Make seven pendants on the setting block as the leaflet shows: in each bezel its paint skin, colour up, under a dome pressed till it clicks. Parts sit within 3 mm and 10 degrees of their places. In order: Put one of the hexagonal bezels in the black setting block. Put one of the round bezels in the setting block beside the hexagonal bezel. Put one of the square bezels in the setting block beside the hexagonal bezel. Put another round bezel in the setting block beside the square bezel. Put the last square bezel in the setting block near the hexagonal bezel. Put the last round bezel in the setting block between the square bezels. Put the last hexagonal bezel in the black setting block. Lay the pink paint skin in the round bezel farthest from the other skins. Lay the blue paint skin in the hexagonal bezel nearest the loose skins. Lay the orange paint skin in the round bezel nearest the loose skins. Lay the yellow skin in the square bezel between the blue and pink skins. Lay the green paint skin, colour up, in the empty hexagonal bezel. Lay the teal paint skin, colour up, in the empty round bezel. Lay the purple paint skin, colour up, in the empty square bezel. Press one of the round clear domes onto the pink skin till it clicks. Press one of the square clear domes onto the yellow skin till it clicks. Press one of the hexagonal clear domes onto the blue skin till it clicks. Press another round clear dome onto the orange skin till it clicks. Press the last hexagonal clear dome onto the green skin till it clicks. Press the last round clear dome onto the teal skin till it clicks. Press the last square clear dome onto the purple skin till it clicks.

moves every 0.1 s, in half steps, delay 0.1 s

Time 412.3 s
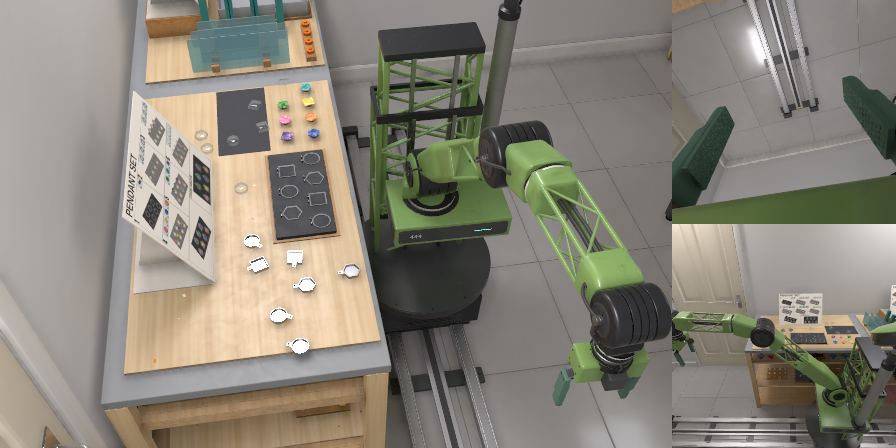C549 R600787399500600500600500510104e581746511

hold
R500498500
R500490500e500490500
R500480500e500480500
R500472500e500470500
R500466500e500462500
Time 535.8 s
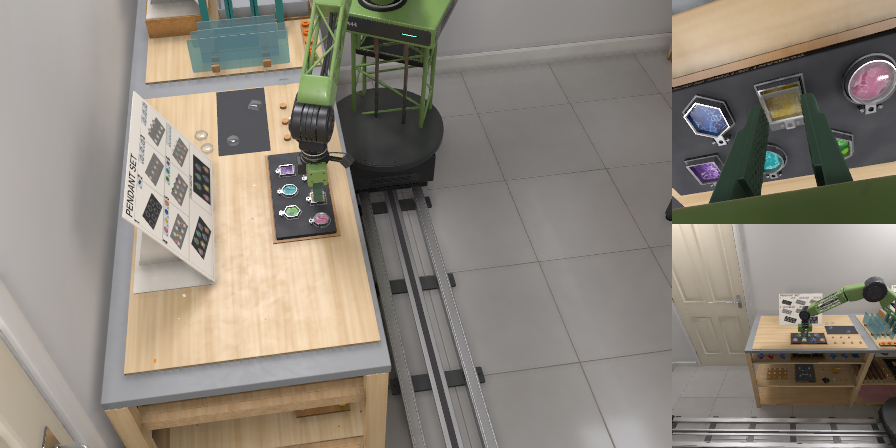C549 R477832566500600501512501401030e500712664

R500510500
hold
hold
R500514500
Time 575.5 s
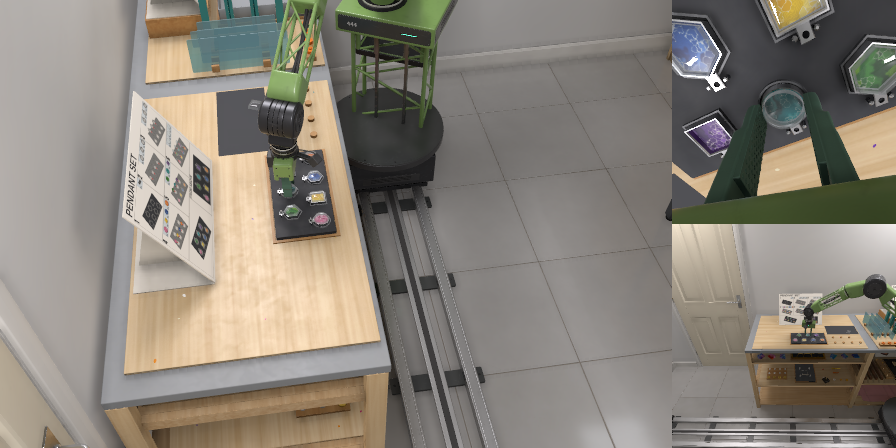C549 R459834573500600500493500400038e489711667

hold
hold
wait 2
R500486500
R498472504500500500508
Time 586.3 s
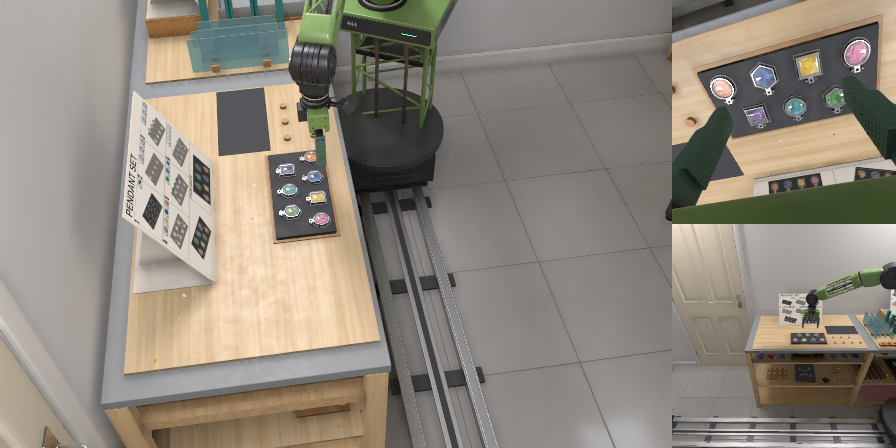C549 R480799576500600500512500401104e503691680

done
